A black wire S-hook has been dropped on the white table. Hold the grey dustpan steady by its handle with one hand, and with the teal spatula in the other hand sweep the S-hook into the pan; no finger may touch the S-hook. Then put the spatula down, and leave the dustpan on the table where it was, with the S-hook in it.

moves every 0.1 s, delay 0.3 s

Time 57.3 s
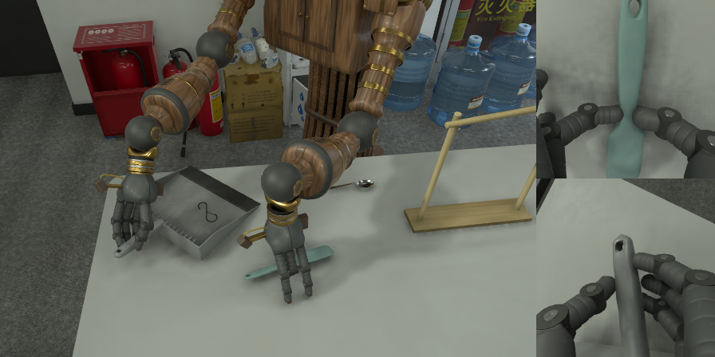C544 R431695408491572431430545555023t500482645i523516646m500523646r477516646e469646528 L512706399503599490464510593007t500515629i523422645m500490631r477422645e557672473

hold
Rt500504499i500499500m500497499r500498499 Lt500493496m500508496
Rt500501500m500499500r500499500 Lt500498499m500503499
Rt500499500i500501500m500501500r500501500 Lt500501500m500499500
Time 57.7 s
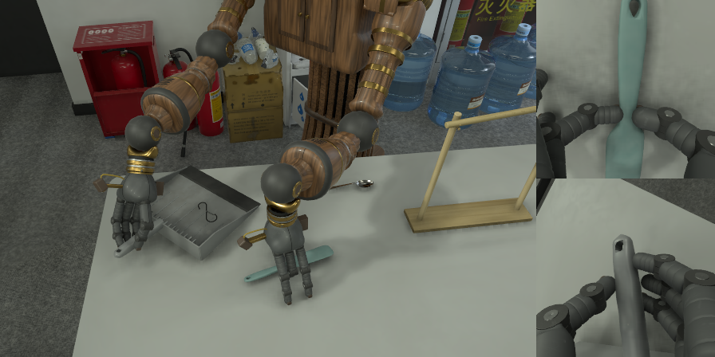C544 R431695408491572431430545555023t500482645i523516646m500523646r477516646e469646528 L512707399503599490464511593007t500515629i523422645m500490631r477422645e557672473

Rt500498500i500502500m500502500r500502500 Lt500502500m500498500
Rt500497500i500504500m500504500r500504500 Lt500504500m500497500
Rt500496500i500505500m500505500r500504500 Lt500505500m500496500
Rt500487499i500513500m500512500r500514499 Lt500509500i500488494m500490499r500491496
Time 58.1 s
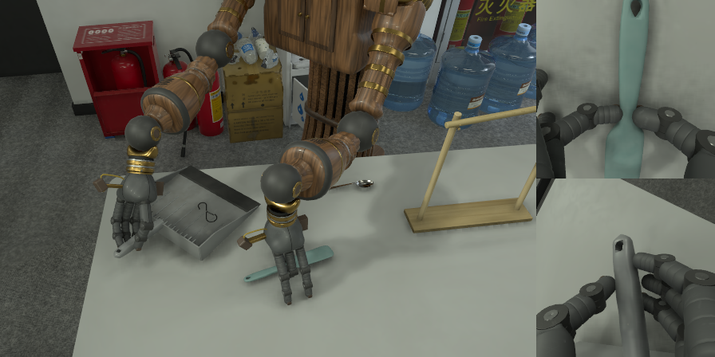C544 R431695408491572431430545555025t500481645i523516646m500523646r477517647e469646528 L512707399503599489464511593008t500515629i523422645m500489631r477421645e557672473

Rt500483500i500517500m500515500r500518499 Lt500506500i500481489r500486493
Rt500485500m500510500r500516500 Lr500480487
Rm500503500r500508500 Lt500501500i500487490m500497500r500485489
Ri500504500m500499500 Li500492494
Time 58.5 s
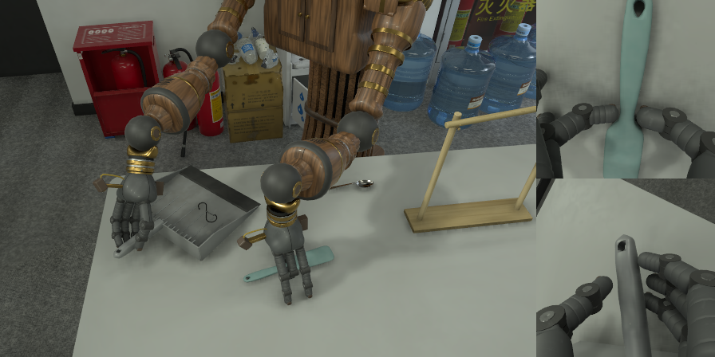C544 R431694408491572431430545555036t500476645i523522646m500529646r477523647e469646528 L511707400503599489464511593018t500520629i523419644m500485631r477419644e557672473

hold
Li500497498r500498498
Rr500499500
hold
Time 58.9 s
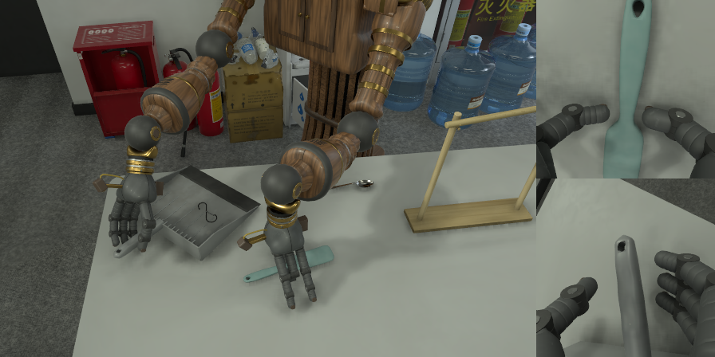C544 R431694408491572431430545555058t500463645i523536646m500538646r477537646e468646528 L511708399503599490464510593027t500524629i523400632m500478630r477400631e557672473

L499500500r500497497
R499500500 L498500500i500499499
hold
R501499501 L500497501i500498498
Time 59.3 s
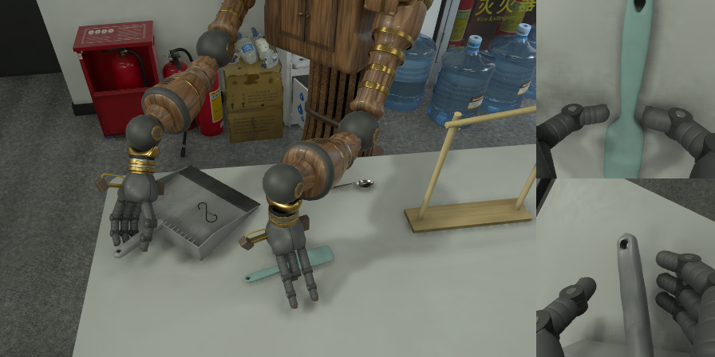C544 R432694408491572431430545555059t500462645i523537646m500538646r477537646e469646528 L512707400503599490464510593028t500524629i523398630m500478630r477400632e558672473

R500497502 L501493501
R500494502 L501488500
R501487504 L502481501499500501500
R502480507 L503476502497500502500
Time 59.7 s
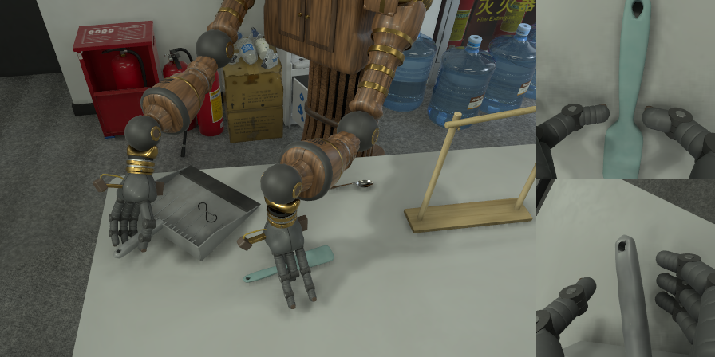C544 R431694408491572431430545555059t500462645i523537646m500538646r477537646e469646528 L511707400503599490464510593028t500524629i523399631m500478630r477400631e557672473

R501475509 L504472504493500505500
R499473511 L504470505490500508500
R497471516 L505470506488500510500
R495471521 L506471507487500511500
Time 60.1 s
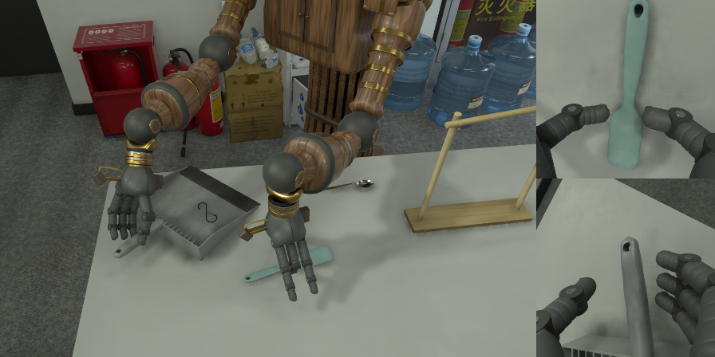C544 R431689410491572431430545555059t500462645i523537646m500538646r477537646e470650529 L512700400501599488464512592028t500524629i523399631m500478630r477400631e558671473

R493470526 L507472507487500511500
R493472527 L505474506488500510500
R495480520 L504481504491500508500
R497488511 L503488503494500505500
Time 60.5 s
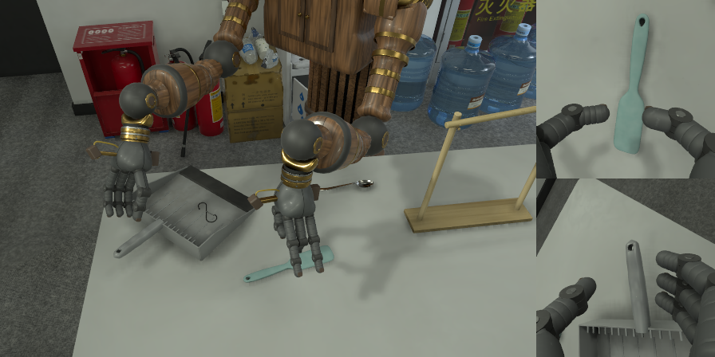C544 R430677417491572431430545556059t500462645i523537646m500538646r477537646e472656532 L513687402487595470461523589028t500524629i523399631m500478630r477400631e566678476

R498494505 L502494501
hold
hold
hold
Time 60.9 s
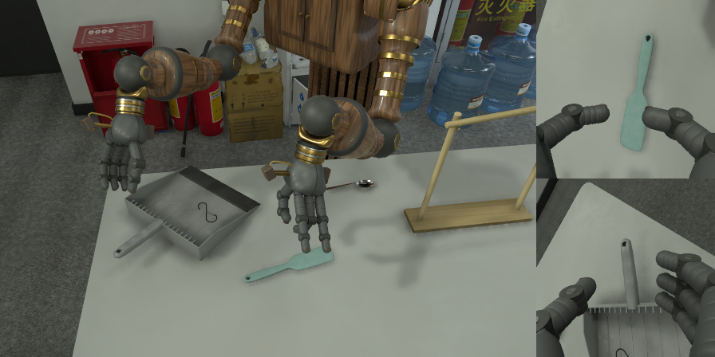C544 R427668426491572431430545555059t500462645i523537646m500538646r477537646e472659535 L515678404477587457458531585028t500524629i523399631m500478630r477400631e573681478

R499499501 L499500501
hold
hold
hold
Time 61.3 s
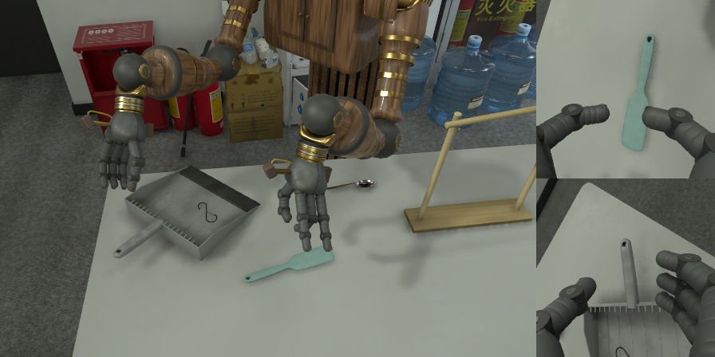C544 R427668426491572431430545555059t500462645i523537646m500538646r477537646e472660534 L515678404476587457458531585028t500524629i523399631m500478630r477400631e573681478

hold
hold
hold
hold
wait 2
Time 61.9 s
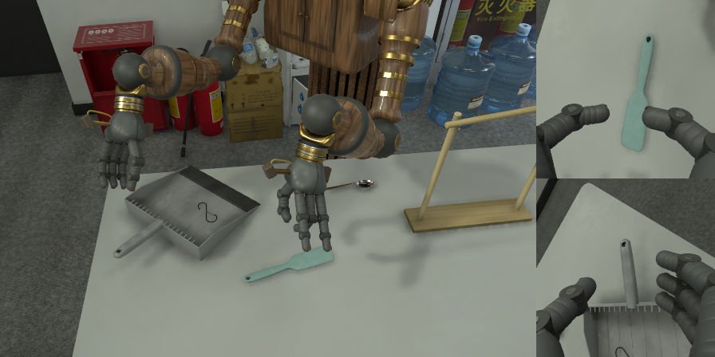C544 R427667426491572431430545555059t500462645i523537646m500538646r477537646e472660535 L515678404476587457458531585028t500524629i523399631m500478630r477400631e573681478

R501499501
R499500501
L499500500
hold
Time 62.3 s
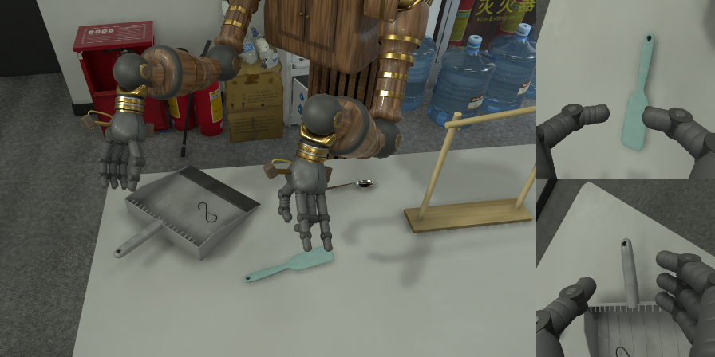C544 R428667426491572431430545555059t500462645i523537646m500538646r477537646e472660534 L516678404476587457458531585028t500524629i523399631m500478630r477400631e573681478

R500499500
R500499500
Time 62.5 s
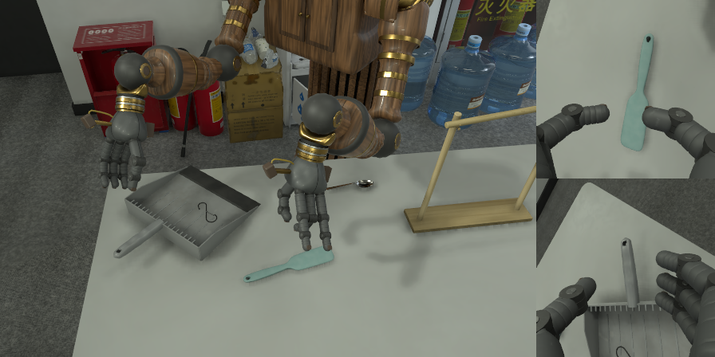C544 R427667426491572431430545555059t500462645i523537646m500538646r477537646e472660535 L515678404476587457458531585028t500524629i523399631m500478630r477400631e573681479

L500499500
hold
hold
R502499501 L502499501
hold
hold
hold
hold
hold
hold
hold
R500499500 L500500500
R500499500
hold
hold
hold
hold
hold
hold
hold
hold
hold
R501498501 L501498501
hold
R498500500 L498500500
L498500500
hold
hold
L501500500
hold
hold
R501499501
hold
L501500500
R501500499
hold
hold
hold
hold
hold
hold
R499499501
hold
hold
hold
hold
hold
hold
hold
hold
hold
hold
hold
hold
hold
L501499501
R501499501
R499500500
hold
L500499500
R500499501
hold
R501500500 L502500500
hold
hold
L500499501
hold
hold
hold
hold
hold
hold
hold
L501500499
hold
hold
hold
hold
hold
R499499502
hold
R499500501
hold
hold
hold
R501499501
L501499501
R500499500 L500499500
R499500500 L497500500
R499500500
hold
hold
L501499501
L502499500
R501501499
hold
L501500500
hold
R500499500
L499499500
hold
L500499501
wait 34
done
